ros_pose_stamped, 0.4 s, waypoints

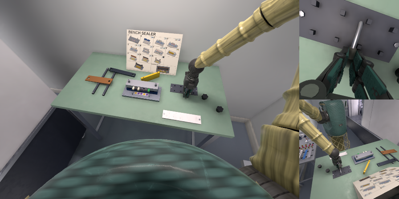R 649 -292 25, -5 2 -100, -23 -97 -1, 13. Base. Head -3 54. Camera 124 -5 695, 59 -3 -81, -5 -100 0
pose: {position: {x: 0.6493, y: -0.2925, z: 0.0247}, orientation: {x: -0.993, y: 0.115, z: 0.024, w: 0.006}}
gripper: {position: 0.0130}
base: {forward: 0.0000, left: 0.0000, turn_left: 0.000}
head: {pan: -0.055, tilt: 0.940}

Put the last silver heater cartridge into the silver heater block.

pose: {position: {x: 0.6475, y: -0.2834, z: 0.0631}, orientation: {x: -0.993, y: 0.115, z: 0.023, w: 0.006}}
gripper: {position: 0.0087}
base: {forward: 0.0000, left: 0.0001, turn_left: 0.000}
